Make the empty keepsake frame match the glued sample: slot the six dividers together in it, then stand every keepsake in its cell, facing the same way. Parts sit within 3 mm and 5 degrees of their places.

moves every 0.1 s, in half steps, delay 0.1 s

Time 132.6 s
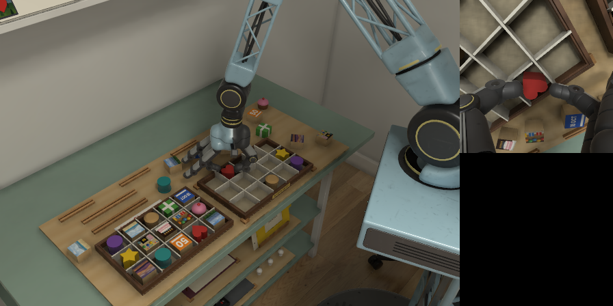C539 R497738523494600500400494493038t500468658i530618663m500529660r470624657e540561511

R486466495t500499500i500503497m500502500
R457460489500506500500t500498500i500504496m500503500
R427466481500516500500
R404478473499524498500t500498500i500506495
R397486471499528498500
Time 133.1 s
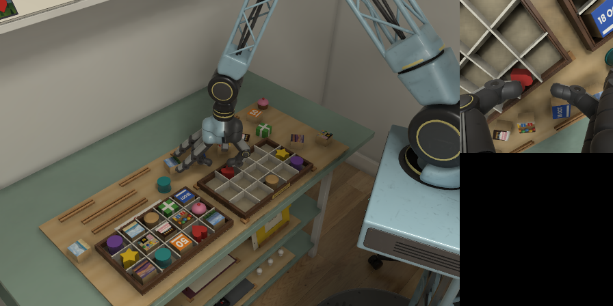C539 R489731521494600501400494498041t500467658i530615665m500532660r470624657e540558507

R396494472500530500500
R396502472500530500500i500505496
R400510471500530500500i500505496
R405514475500530500500i500505496
R426516479500526500500i500505496
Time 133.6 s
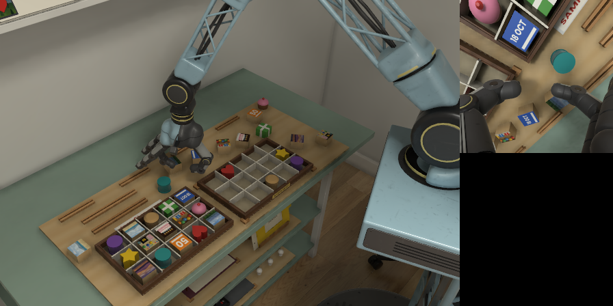C539 R462730514496600501403496525043t500466658i530620661m500532660r470624657e527564497

R451516486501520502500
R475510493501510502500
Ri500502498
R500500500
hold
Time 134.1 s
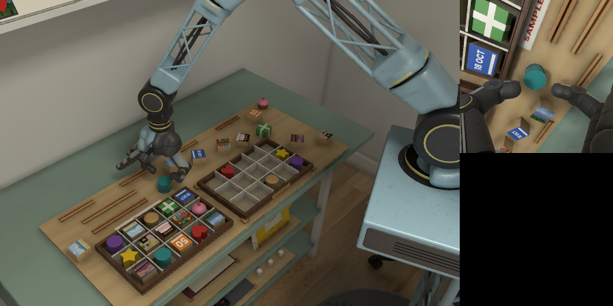C539 R450733511497600502408496539043t500466658i530623659m500532660r470624657e519571491

R500502500
R500512500
R501522502
R500528500501502502500
R500526500
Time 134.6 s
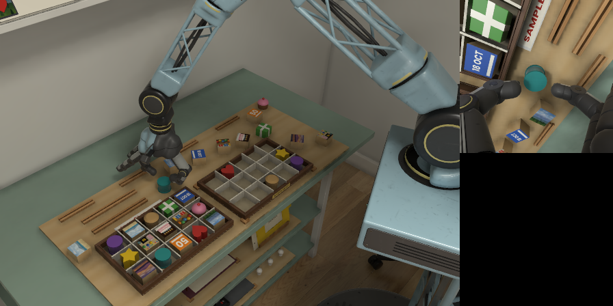C539 R451735511496600502408496538043t500466658i530623659m500532660r470624657e518572492

R502516499
hold
hold
Rt500503500i500502498m500498500
Rt500506500m500495500
